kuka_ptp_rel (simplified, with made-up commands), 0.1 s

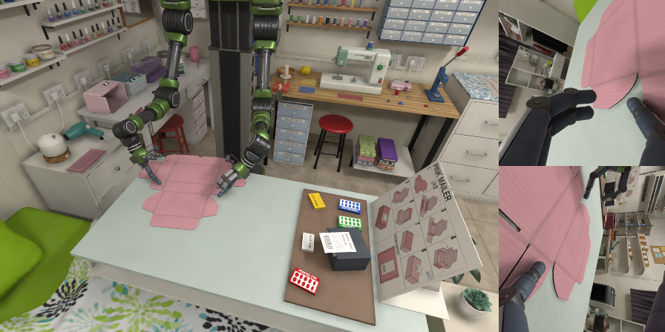R joints 5 27 71 28 -86 -67, 714 -102 380, 43 84 -34, 15 30 94, 126, tips 0 -58 147, 12 104 128, -12 104 128. L joints 9 23 76 33 -84 -31, 747 172 384, 78 -55 -31, -43 -11 -89, 44, tips 0 69 143, 12 8 133, -12 8 133. Torso joints 575. Base. Camera 1513 447 1156, -76 -15 -63, -21 98 2

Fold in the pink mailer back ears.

R: SET_thumb({thumb_x 0.0, thumb_y -1.0, thumb_z -2.0})
L: GRIP(51.9)
L: SET_thumb({thumb_x 0.0, thumb_y 0.0, thumb_z 0.9})
